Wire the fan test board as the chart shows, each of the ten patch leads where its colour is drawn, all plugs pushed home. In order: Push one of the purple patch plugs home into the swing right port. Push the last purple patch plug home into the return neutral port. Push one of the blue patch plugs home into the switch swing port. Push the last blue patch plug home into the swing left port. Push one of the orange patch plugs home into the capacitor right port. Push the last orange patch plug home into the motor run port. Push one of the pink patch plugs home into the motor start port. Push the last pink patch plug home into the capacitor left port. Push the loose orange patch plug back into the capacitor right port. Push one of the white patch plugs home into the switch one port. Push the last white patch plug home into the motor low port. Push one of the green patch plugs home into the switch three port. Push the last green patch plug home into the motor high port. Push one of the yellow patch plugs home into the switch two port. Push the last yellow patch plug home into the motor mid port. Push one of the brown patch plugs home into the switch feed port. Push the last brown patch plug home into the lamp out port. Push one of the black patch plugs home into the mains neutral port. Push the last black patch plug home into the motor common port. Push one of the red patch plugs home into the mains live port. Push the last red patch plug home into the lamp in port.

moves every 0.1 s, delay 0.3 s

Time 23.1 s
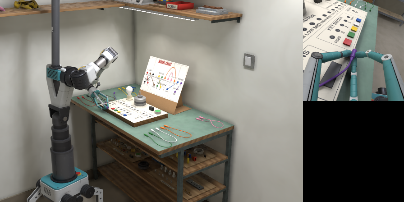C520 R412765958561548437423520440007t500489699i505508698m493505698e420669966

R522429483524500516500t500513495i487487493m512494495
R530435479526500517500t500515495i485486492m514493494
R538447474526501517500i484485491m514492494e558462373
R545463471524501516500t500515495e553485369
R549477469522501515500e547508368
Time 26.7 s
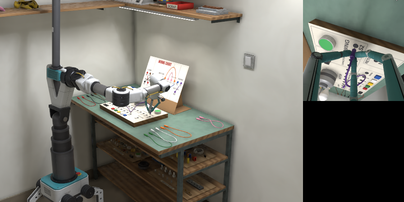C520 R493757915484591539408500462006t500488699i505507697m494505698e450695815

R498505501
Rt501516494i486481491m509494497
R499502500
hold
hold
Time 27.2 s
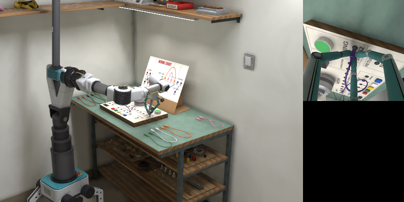C520 R492761917485592536408499462006t500488699i505507697m493505698e452693817

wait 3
R498502500499500499500
R498503501498500499500
R498504502494500497500t501516494i487480491m508495497
R498505503489500496500
R498504503487500495500
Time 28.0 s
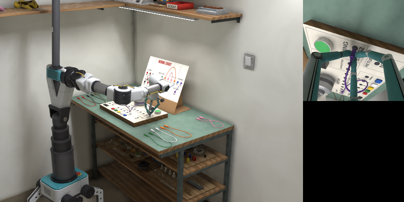C520 R492761917485592536408499462006t500489699i505507697m493505698e452693817

R497503503488500495500
R498503501492500496500
R498503500
hold
hold
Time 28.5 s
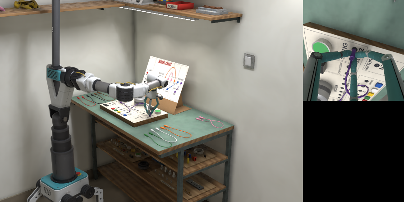C520 R492762917490597523408500462006t500489698i505507697m493505698e456690822

R499501499t501512496i489488494m505496498
R499499499499500500500t500504499i497495498m502499499
R499494501494500498500t500499500i501500500m499500500
R499488502488500495500i501500500m499500500
R500482505484500493500
R500480505484500493500e515479526
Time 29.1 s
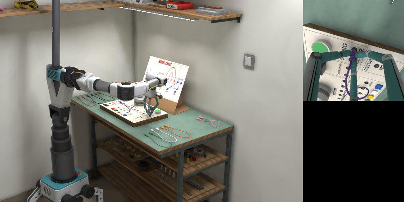C520 R492762917492598520408500462007t500488699i505507697m493505698e457689823

R499485503489500495500e510484519
Rt500501500e504491509
Rt500501500
R499498500t500500501i504498502m500499501
Rt500502501i502497502m502498501
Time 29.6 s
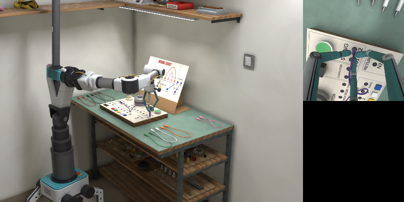C520 R493756917500600501408500462009t500487698i506507697m492505698e463682832

Rt500503501i500498502
Rt500504500i497498500m504498500
Rt500505500i496498500m504497500
Rt500505500i499500500m501500500
Rt500502499i497498499m504498499
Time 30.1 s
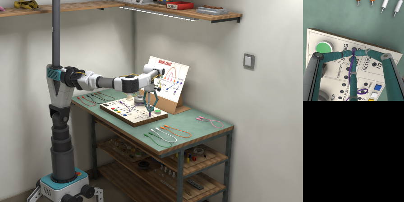C520 R493756917500600500408500462005t500490700i508505700m493504700e463682833

Rt500507497i490494496m510494496
Rt500509496i487492494m513492494
R498501500i488493495
R499504500i488493495
R499507499
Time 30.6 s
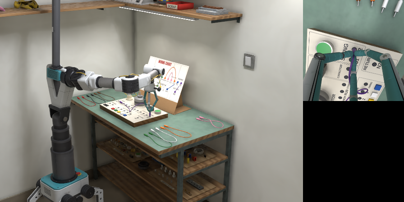C520 R493756917500600500408500462002t500493699i507504700m494503700e463681833

R499511499
R499514499m512493495
R499517499
R500518498
R500518497
